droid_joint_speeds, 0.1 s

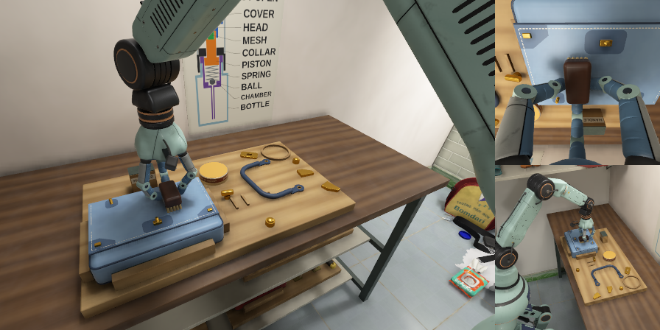R joints -25 28 93 -5 50 -32, 459 225 114, -1 0 -100, 49 87 0, 32, tips 0 -25 146, 23 13 146, -19 10 146. Torso joints 201. Base. Camera 12 278 462, 73 -40 -56, -45 -89 4

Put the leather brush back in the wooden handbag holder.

[0.14, -0.32, 0.39, 0.02, -0.06, -0.41, 0.88, 0.000, 0.000, 0.000, 0.000, 0.000, 0.000, 0.000, 0.000, 0.000, 0.000, 0.000, 0.000, 0.00]
